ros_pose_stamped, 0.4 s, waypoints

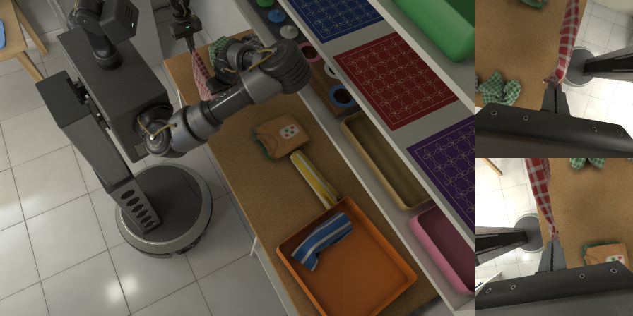R 359 -83 1112, 3 31 -95, 100 -9 0, 2. L 379 146 1109, -2 -32 -95, -100 7 0, 2. Base. Camera -63 -752 2175, 27 35 -90, 82 -57 2
right_pose: {position: {x: 0.3588, y: -0.0830, z: 1.1123}, orientation: {x: -0.729, y: -0.666, z: -0.118, w: 0.106}}
right_gripper: {position: 0.0019}
left_pose: {position: {x: 0.3793, y: 0.1465, z: 1.1092}, orientation: {x: 0.672, y: -0.722, z: 0.110, w: 0.117}}
left_gripper: {position: 0.0019}
base: {forward: 0.0000, left: 0.0000, turn_left: 0.000}

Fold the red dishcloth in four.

right_pose: {position: {x: 0.3582, y: -0.0833, z: 1.1105}, orientation: {x: -0.727, y: -0.669, z: -0.114, w: 0.110}}
right_gripper: {position: 0.0000}
left_pose: {position: {x: 0.3775, y: 0.1473, z: 1.1111}, orientation: {x: 0.670, y: -0.726, z: 0.106, w: 0.115}}
left_gripper: {position: 0.0002}
